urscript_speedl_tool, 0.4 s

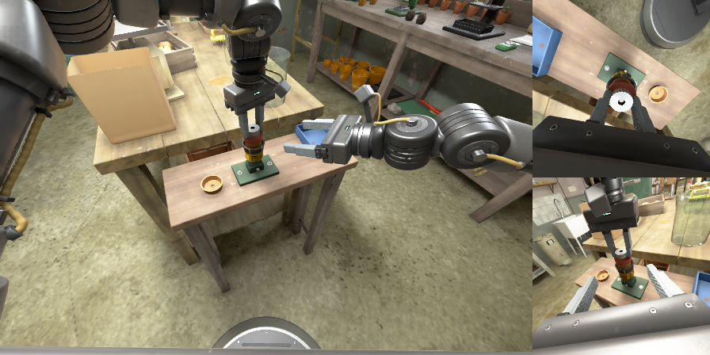R 75 304 388, -82 31 48, 51 0 86, 87. L -36 336 457, 0 100 0, -75 0 -66, 36. Camera 496, 0 76 65, 100 0 0

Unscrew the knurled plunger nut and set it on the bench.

speedl(in_tool([0.000, 0.000, 0.000, 0.00, 0.00, 0.00]), a=5) # right
rq_move(53) # right
speedl(in_tool([0.000, -0.001, 0.002, 0.02, -0.01, -2.16]), a=5) # left
rq_move(255) # left
